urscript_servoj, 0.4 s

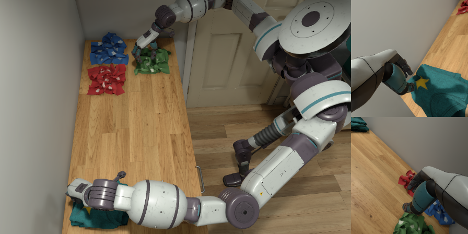R joints 70 85 -42 113 75 -57 20, 659 -481 985, 0 0 -100, 99 17 0, 50, tips 22 23 153, 30 93 155, 6 93 155. L joints 96 31 -44 58 69 -69 -24, 991 269 974, 6 0 -100, -79 61 -4, 29, tips 21 -33 154, 30 -82 155, 6 -82 154. Torso joints 425. Base. Camera 800 720 2019, -17 -59 -79, -98 20 5
servoj([1.2243, 1.4845, -0.7251, 1.9779, 1.3059, -0.9928, 0.3498]) # right
rq_move(149) # right
set_thumb([0.022, 0.023, 0.153]) # right
set_index([0.030, 0.093, 0.155]) # right
set_middle([0.006, 0.093, 0.155]) # right
servoj([1.6735, 0.5391, -0.7712, 1.0183, 1.1993, -1.2034, -0.4273]) # left
rq_move(194) # left
set_thumb([0.021, -0.033, 0.154]) # left
set_index([0.030, -0.082, 0.155]) # left
set_middle([0.006, -0.082, 0.154]) # left
set_torso([0.425])
set_base([0.000, 0.000, 0.0000])

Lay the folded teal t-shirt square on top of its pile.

servoj([1.2243, 1.4840, -0.7253, 1.9771, 1.3057, -0.9932, 0.3491]) # right
servoj([1.6865, 0.5861, -0.7480, 1.0622, 1.2840, -1.3258, -0.5133]) # left
set_middle([0.006, -0.083, 0.154]) # left
set_base([0.000, 0.000, 0.0001])
